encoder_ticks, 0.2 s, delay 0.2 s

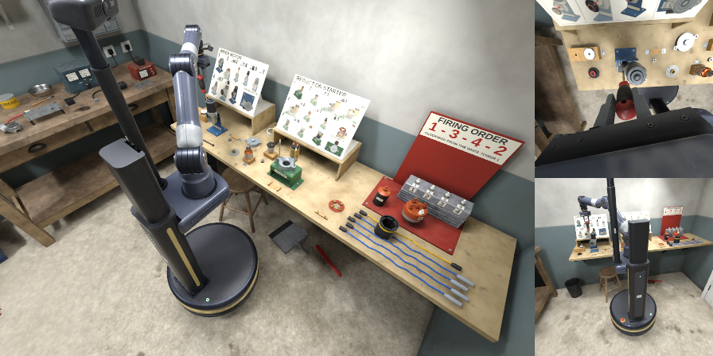R joints -44 45 36 0 100 32, 472 396 1172, -1 -1 -100, 21 -98 1, 31. Torso joints 536. Base. Camera -321 -719 1771, 53 44 -73, 63 -77 0
1549,2560,2452,2046,3186,2411,31,536,0,0,2048

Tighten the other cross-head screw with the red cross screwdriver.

1553,2562,2451,2054,3186,2993,22,536,0,0,2048
